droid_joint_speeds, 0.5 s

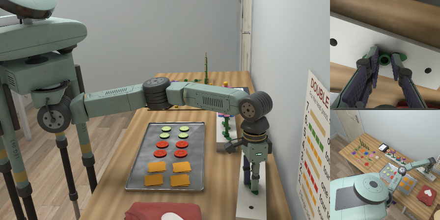R joints -55 97 89 54 85 95 129, 821 310 868, 0 0 -100, 78 -62 0, 22. Torso joints 616. Base. Camera 1285 -408 1479, -70 60 -40, 67 74 -7

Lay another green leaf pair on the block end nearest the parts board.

[0.01, 0.04, -0.02, -0.03, -0.02, 0.04, 0.01, 0.73, 0.000, 0.000, 0.000, 0.000]
